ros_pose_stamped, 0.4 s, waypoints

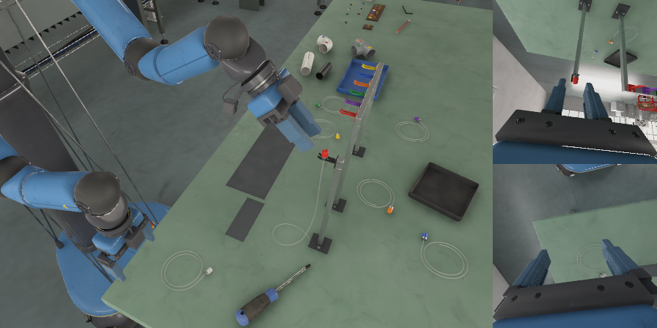R 503 -216 89, 0 0 -100, 0 100 0, 94. L 799 29 342, 71 -1 -71, 2 100 0, 34. Camera 902 -429 766, -31 61 -73, 91 42 -3
right_pose: {position: {x: 0.5026, y: -0.2163, z: 0.0891}, orientation: {x: 0.000, y: -1.000, z: 0.000, w: 0.000}}
right_gripper: {position: 0.0940}
left_pose: {position: {x: 0.7990, y: 0.0290, z: 0.3422}, orientation: {x: 0.010, y: 0.924, z: -0.004, w: 0.382}}
left_gripper: {position: 0.0336}

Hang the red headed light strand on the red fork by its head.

right_pose: {position: {x: 0.5025, y: -0.2164, z: 0.0891}, orientation: {x: 0.000, y: -1.000, z: 0.000, w: 0.000}}
left_pose: {position: {x: 0.8348, y: 0.0308, z: 0.3197}, orientation: {x: 0.010, y: 0.924, z: -0.004, w: 0.382}}
